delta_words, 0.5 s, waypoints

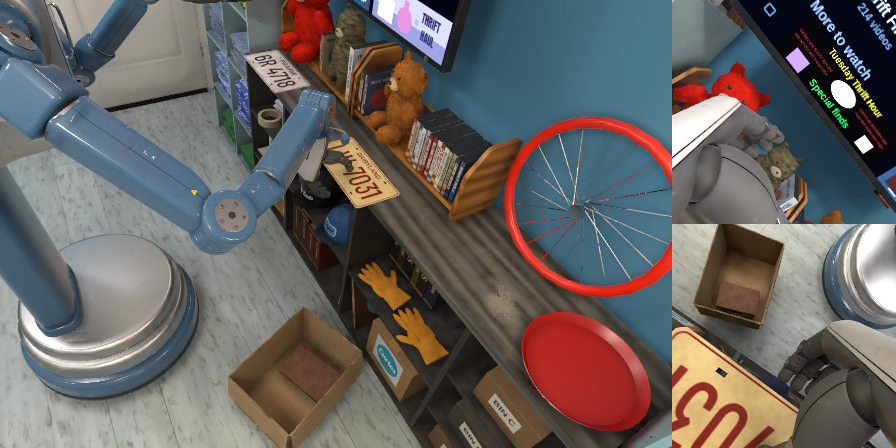R 73 909 1017, 58 75 33, -65 67 -37, 83, tips 21 13 177, 30 118 178, 6 118 178, -18 119 173, -39 122 155. L -239 508 1387, 90 4 -44, -44 0 -90, 136, tips 21 15 175, 30 -148 177, 6 -149 178, -18 -150 173, -40 -147 146. Camera 1676, 6 74 67, 100 -8 0

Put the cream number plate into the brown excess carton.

R up 14 near 1 tipaway 0 close 2t500502500i500501500r500500500 L right 0
